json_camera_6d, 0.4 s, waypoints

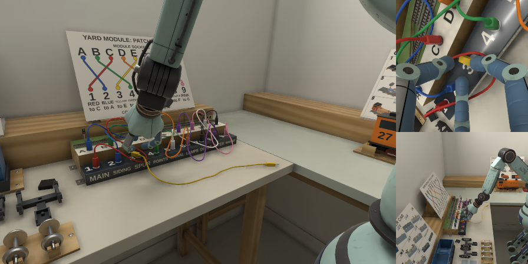R -168 31 644, -37 56 74, 41 81 -42, 24, tips 0 -20 147, 17 10 146, -17 10 146. Base. Camera 326, 4 -94 -33
{"arm": {"position": [-0.168, 0.031, 0.644], "rotation": [0.837, -0.149, 0.526, 0.407, 0.813, -0.416], "gripper": 0.024, "thumb": [0.000, -0.020, 0.147], "index": [0.017, 0.010, 0.146], "middle": [-0.017, 0.010, 0.146]}, "base": [0.000, 0.000, 0.000]}

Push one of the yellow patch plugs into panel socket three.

{"arm": {"position": [-0.177, 0.048, 0.661], "rotation": [0.837, -0.149, 0.527, 0.406, 0.815, -0.414], "gripper": 0.024, "thumb": [0.000, -0.020, 0.147], "index": [0.017, 0.010, 0.147], "middle": [-0.017, 0.010, 0.147]}, "base": [-0.001, 0.000, 0.000]}
